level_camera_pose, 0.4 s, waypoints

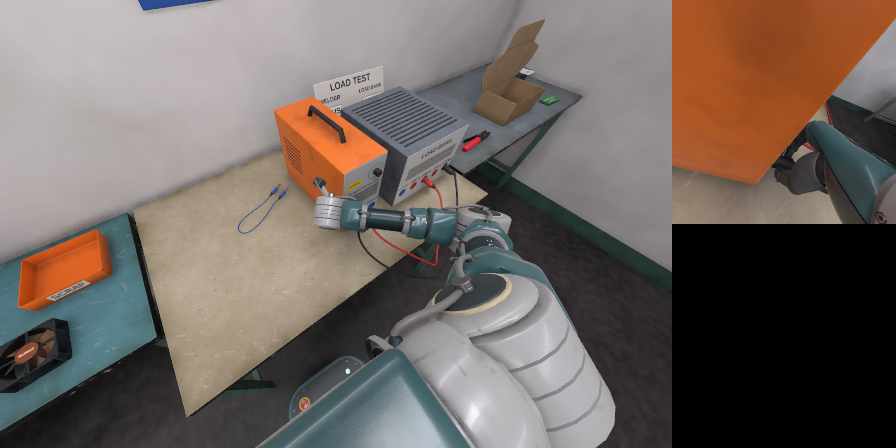R 49 609 428, -12 97 22, 90 1 43, 18, tips 13 38 124, 24 68 125, 7 72 126, -10 43 56, -22 42 51. Base. Head -32 55. Camera 679, 0 82 57, 100 0 0
R512652357488597522590501543018t500500500i500500500m500500500r500500500l500500500 B500500500 E500500

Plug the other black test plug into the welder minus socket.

R513652357489597522591501543027t500491500i500507500m500506500r500499501l501499501
